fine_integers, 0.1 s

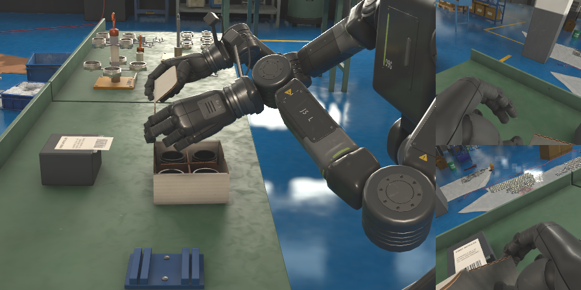R 559 -160 166, 56 55 -62, 70 -72 0, 24, tips 14 27 124, 24 66 126, 6 66 125, -10 40 66, -21 39 59. L 552 129 185, 58 -51 -64, -72 -69 -11, 24, tips 15 -28 124, 24 -67 125, 6 -67 125, -10 -40 66, -21 -39 60. Base. Camera 552 1104 548, -10 -92 -37, -100 9 3
55852,-15957,16574,-23719,-9679,-11569,2388,1443,2744,12413,2361,6616,12563,622,6648,12548,-957,4045,6603,-2090,3880,5925,55222,12933,18490,24049,-10951,11943,2405,1465,-2758,12400,2374,-6656,12547,639,-6671,12525,-997,-4048,6576,-2115,-3883,5964,0,0,0

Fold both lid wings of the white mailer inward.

55848,-15968,16560,-23713,-9671,-11569,2376,1454,2727,12416,2358,6587,12563,619,6632,12542,-960,4046,6618,-2104,3886,5897,55486,11871,17397,23839,-9682,11576,2413,1467,-2757,12401,2341,-6712,12498,636,-6665,12528,-1000,-4053,6594,-2143,-3878,5874,-1,12,2
